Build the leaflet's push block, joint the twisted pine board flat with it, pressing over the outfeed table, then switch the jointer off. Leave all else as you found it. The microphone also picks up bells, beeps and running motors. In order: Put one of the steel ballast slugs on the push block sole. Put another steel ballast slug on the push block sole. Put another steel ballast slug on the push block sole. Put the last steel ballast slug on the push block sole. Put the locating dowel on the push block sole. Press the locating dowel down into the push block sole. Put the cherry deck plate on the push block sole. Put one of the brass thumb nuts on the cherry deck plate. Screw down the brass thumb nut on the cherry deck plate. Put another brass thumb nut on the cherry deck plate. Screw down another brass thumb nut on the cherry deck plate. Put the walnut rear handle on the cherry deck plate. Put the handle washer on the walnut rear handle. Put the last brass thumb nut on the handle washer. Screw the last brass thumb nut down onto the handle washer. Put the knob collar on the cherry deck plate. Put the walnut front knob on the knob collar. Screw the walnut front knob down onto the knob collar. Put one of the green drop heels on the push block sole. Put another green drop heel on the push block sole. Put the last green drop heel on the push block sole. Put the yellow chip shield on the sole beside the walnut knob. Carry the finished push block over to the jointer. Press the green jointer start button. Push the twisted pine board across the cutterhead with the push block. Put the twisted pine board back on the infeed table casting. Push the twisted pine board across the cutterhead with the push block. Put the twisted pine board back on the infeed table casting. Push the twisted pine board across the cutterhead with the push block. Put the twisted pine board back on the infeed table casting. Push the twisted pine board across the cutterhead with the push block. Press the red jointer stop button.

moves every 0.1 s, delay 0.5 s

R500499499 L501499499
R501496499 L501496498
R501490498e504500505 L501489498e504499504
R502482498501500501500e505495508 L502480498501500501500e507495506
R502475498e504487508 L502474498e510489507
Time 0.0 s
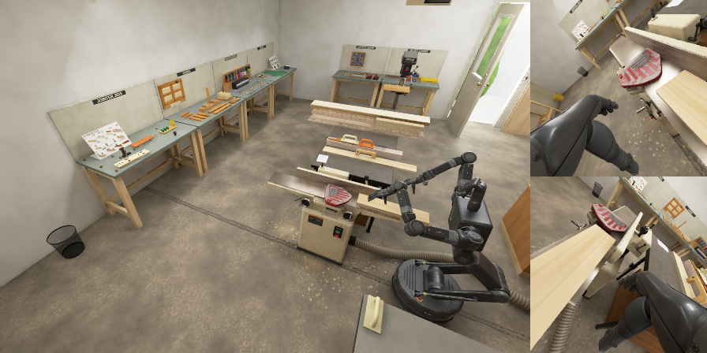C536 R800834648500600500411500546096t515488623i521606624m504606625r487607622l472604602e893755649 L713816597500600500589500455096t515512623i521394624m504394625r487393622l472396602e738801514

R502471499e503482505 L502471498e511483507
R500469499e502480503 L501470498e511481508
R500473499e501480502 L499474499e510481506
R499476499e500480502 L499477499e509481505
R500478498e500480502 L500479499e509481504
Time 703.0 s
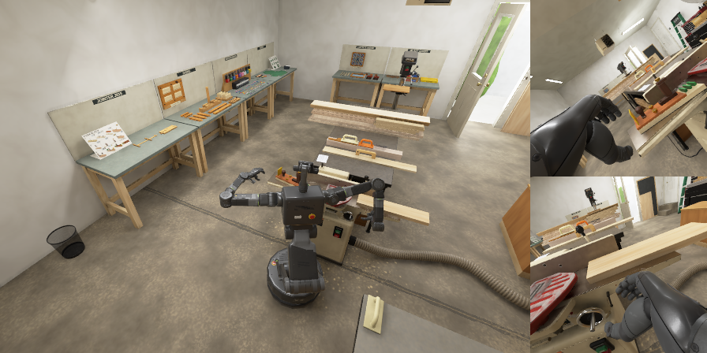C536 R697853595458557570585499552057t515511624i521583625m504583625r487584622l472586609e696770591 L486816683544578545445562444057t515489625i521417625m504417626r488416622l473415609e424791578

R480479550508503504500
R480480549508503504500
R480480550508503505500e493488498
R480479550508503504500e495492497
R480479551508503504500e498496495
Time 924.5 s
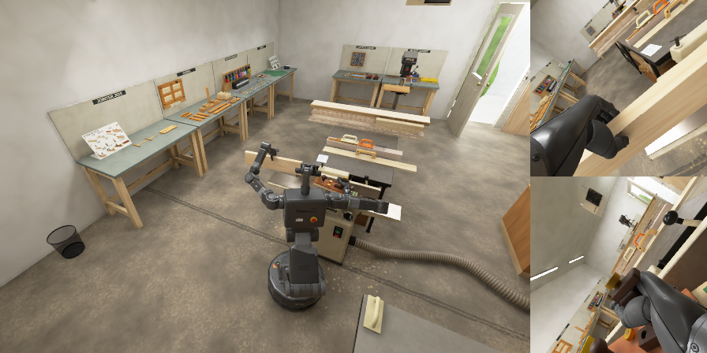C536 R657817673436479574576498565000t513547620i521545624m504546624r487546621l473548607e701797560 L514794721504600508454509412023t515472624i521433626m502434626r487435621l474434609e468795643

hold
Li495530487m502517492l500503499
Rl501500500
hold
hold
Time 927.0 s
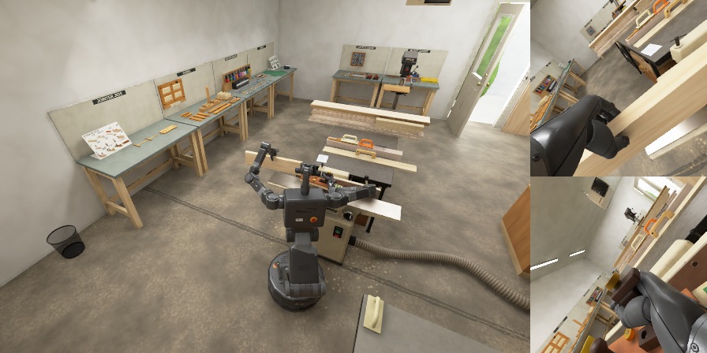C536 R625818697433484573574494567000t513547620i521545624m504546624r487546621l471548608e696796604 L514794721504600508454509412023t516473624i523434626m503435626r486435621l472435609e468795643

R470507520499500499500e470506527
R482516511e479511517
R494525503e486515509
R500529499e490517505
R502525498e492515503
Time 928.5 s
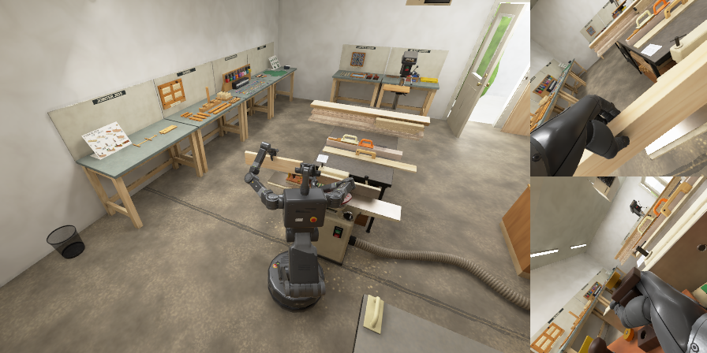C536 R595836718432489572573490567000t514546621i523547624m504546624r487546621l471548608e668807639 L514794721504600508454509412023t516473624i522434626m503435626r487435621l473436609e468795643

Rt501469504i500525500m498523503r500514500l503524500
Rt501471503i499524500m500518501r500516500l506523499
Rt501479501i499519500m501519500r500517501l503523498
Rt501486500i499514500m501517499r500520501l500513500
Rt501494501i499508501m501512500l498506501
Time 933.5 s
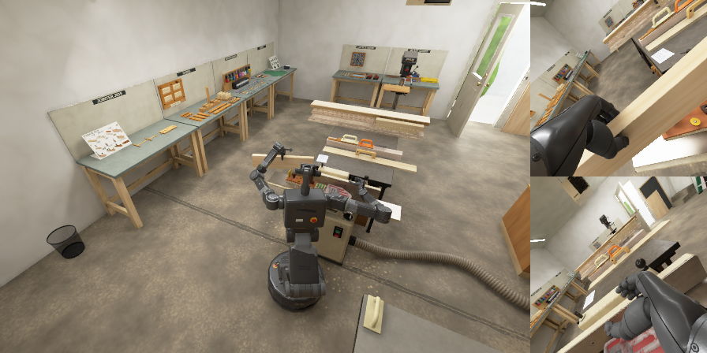C536 R685814661448519583585500553057t515511625i521583626m504583626r488584622l472585609e690787533 L536790717504599513473514405023t515473624i520434626m503435625r487436622l472438609e478793648

B500499499
B498495498
B496489495
L501495497 B494482492
R502499497500500500500 B492475488
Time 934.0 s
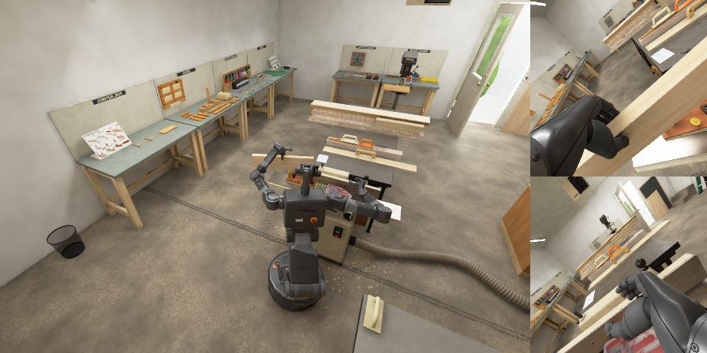C536 R685814661448519583585500553057t515511625i521583626m504583626r488584622l472585609e690787533 L536790717504599513473514405023t515473625i520434625m503435625r487437622l471438609e478793648

R502500498 B489470486
Ll502503500 B487465484
B486459481
B484454479
B482450477
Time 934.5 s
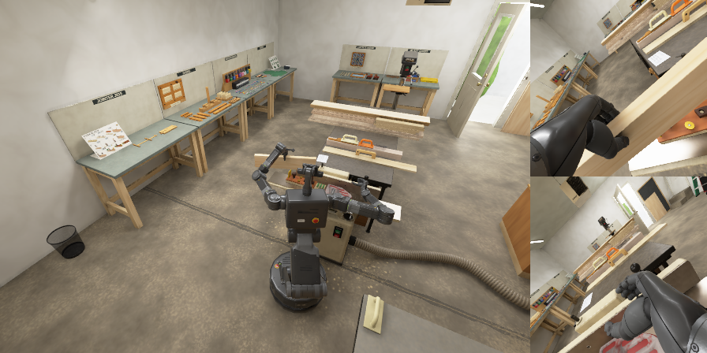C536 R692814657449520584586500552057t515511625i521583626m504583626r488584622l472585609e694788529 L544790716504599513471514405023t515473625i520434625m503435625r487437622l471438609e484793648

B480446475
B479443473
B478441472
B477438471
B477437470
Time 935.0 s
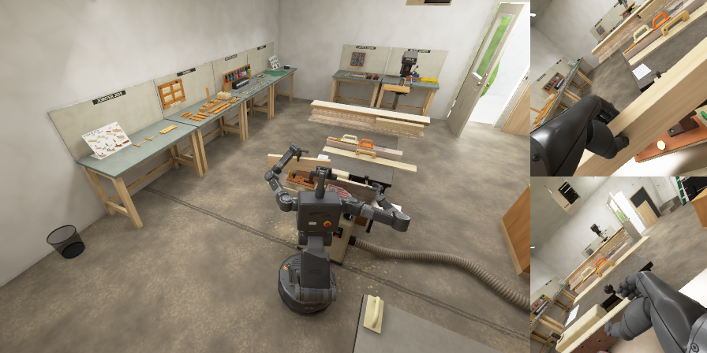C536 R719814641455520587589500546057t515511625i521583626m504583626r488584622l472585609e712787514 L576790709505599513465513407023t515473625i520434625m503435625r487437622l472438610e509793646

B477437470
B476435470
B476436471
Li500532485m502515494l501503499 B477437471
B478438471
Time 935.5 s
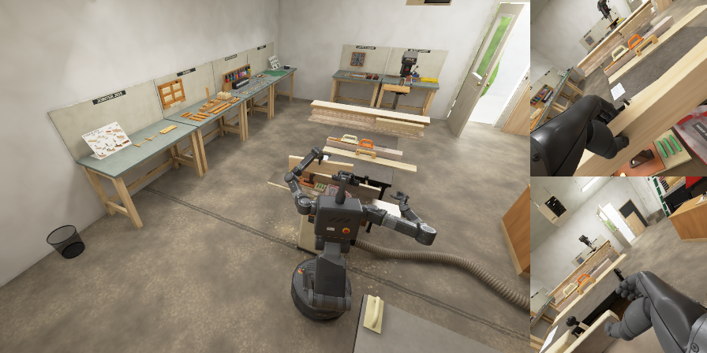C536 R758814612464520591593500536057t515511625i521583626m504583626r488584622l472585609e737787488 L623790695506599512455513412023t515473625i520434625m503435625r487437622l472438610e549793640

B478441472
B479443473
B481447475
B482450477
B484455479
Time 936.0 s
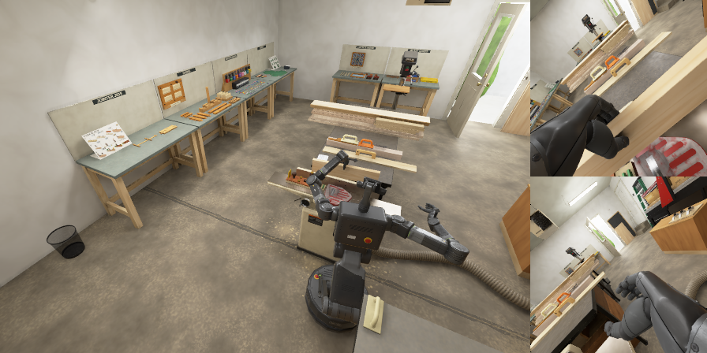C536 R797814577475520595597500526057t515511625i521583626m504583626r488584622l472585609e762787456 L672790675507599511446514417023t515473625i520434625m503435626r487437622l472438610e592793628

B485459481
B487465483
B489470486
B492475489
B494482492
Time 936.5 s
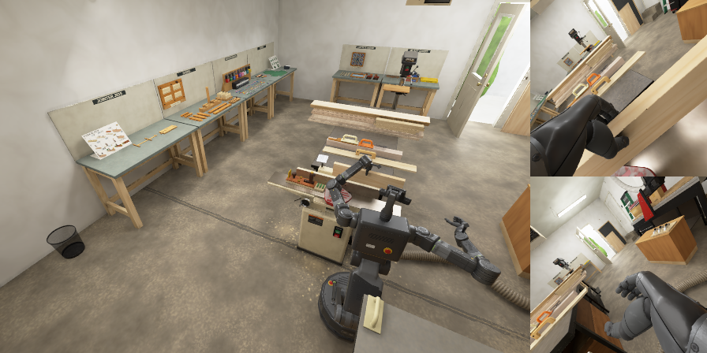C536 R826814544484520597599500516057t515511625i521583626m504583626r488584622l472585609e780787426 L711790653508599511438513423023t515473625i519434625m504435626r487437622l472438609e628793614

B496488494
hold
hold
hold
hold
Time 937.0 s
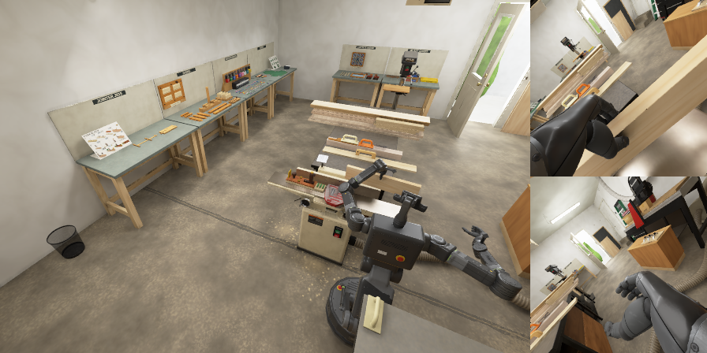C536 R842814523489520597599500511057t515511625i521583626m504583626r488584622l472585609e790787407 L733790639509599510434514426023t515473625i519434625m504435626r487437622l472438609e649793603

hold
hold
hold
hold
hold
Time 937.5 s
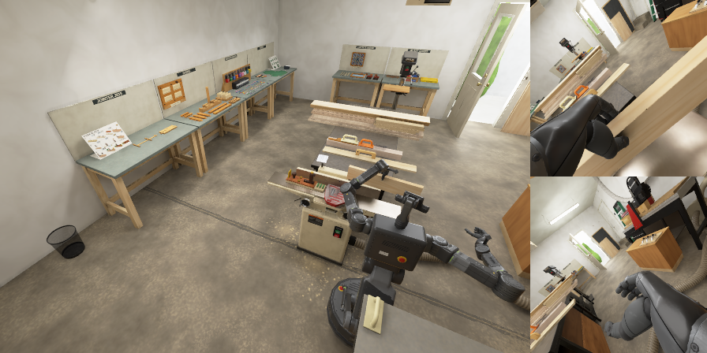C536 R843814521490520597599500510057t515511625i521583626m504583626r488584622l472585609e792787404 L734790638509599510434514426023t515473625i519434625m504435626r487437622l472438609e653793602

hold
hold
L499495498
hold
hold
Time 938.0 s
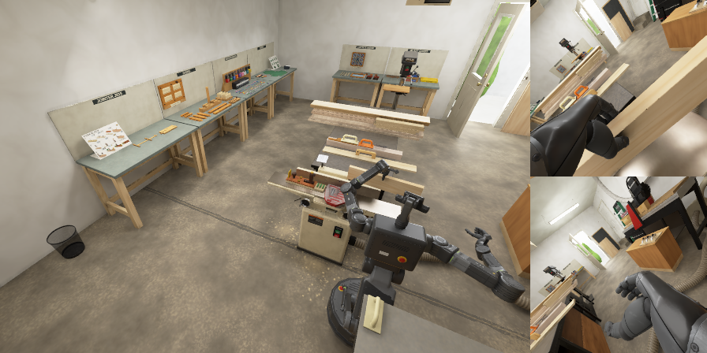C536 R844814521490520598599500510057t515511625i521583626m504583626r488584622l472585609e792787404 L735790638509599510433514427023t515473625i519434625m504435626r487437622l472438609e653793602

hold
hold
hold
hold
hold
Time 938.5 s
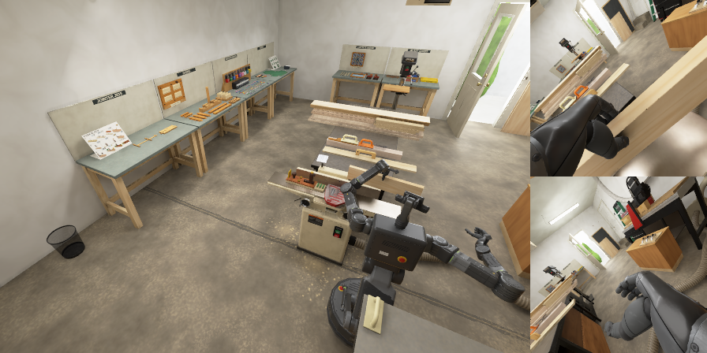C536 R844814521490520598599500510057t515511625i521583626m504583626r488584622l472585609e792787404 L735790637509599510433514427023t515473625i519434625m504435626r487437622l472438609e653793602

hold
hold
Li500532485m501514494r500506498l501504499
hold
hold
